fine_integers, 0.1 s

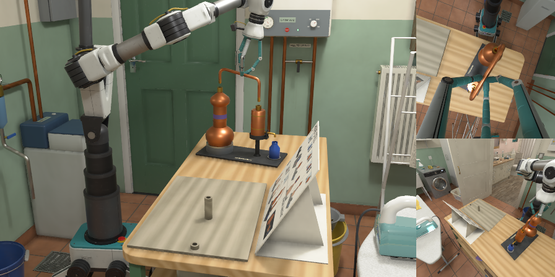R 638 -31 1175, -22 7 -97, 35 94 -1, 5, tips 0 -15 199, 4 4 199, -4 4 199. Base. Camera 624 -1845 1522, -7 94 -33, 100 7 -1
63795,-3124,117462,-5229,-28674,-445,453,0,-1452,19918,389,420,19888,-388,424,19894,0,0,0

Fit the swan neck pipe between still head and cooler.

63786,-3221,117264,-5168,-28652,-393,1862,0,573,19187,-1776,-1063,18750,1798,-1067,18753,2,7,-1
